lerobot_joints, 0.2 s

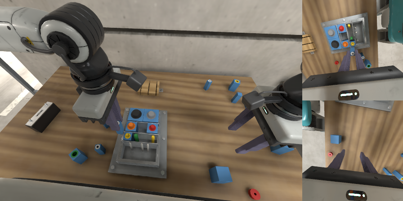R joints 92 67 -85 136 -85 94 -21, 314 -244 119, 0 0 -100, 100 1 0, 62. L joints 104 41 -91 130 -76 89 -3, 313 128 152, 0 0 -100, -100 4 0, 19. Torso joints 374. Base. Head 5 51. Camera 145 7 487, 62 6 -78, 10 -100 0
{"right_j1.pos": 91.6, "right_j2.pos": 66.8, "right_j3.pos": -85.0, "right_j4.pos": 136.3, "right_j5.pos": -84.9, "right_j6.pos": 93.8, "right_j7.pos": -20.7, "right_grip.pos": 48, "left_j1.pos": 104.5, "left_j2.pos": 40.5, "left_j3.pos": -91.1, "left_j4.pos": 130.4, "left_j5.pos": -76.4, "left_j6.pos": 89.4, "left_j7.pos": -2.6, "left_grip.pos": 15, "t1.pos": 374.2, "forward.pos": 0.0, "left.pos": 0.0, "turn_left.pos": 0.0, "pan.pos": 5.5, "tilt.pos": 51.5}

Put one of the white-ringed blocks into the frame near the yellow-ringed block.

{"right_j1.pos": 90.8, "right_j2.pos": 75.2, "right_j3.pos": -84.7, "right_j4.pos": 137.5, "right_j5.pos": -85.4, "right_j6.pos": 94.1, "right_j7.pos": -27.9, "right_grip.pos": 48, "left_j1.pos": 106.2, "left_j2.pos": 34.4, "left_j3.pos": -91.3, "left_j4.pos": 132.0, "left_j5.pos": -74.6, "left_j6.pos": 86.8, "left_j7.pos": 7.0, "left_grip.pos": 8, "t1.pos": 373.0, "forward.pos": -0.1, "left.pos": 0.0, "turn_left.pos": 0.0, "pan.pos": 5.4, "tilt.pos": 51.5}
